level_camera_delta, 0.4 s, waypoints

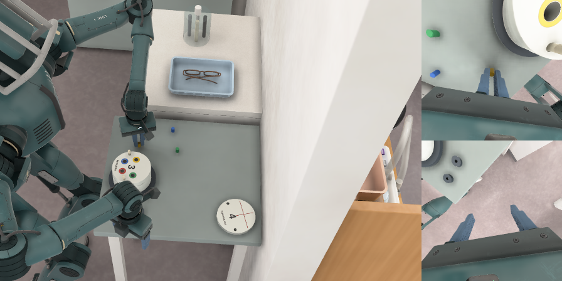R -122 1378 691, 1 100 0, 85 -1 -53, 80. L -138 1498 1096, 1 100 0, -96 1 -29, 11. Base. Camera 2347, 5 80 60, 100 -7 0

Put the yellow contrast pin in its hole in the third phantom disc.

R500500500 L500428459500492500497 B500500500
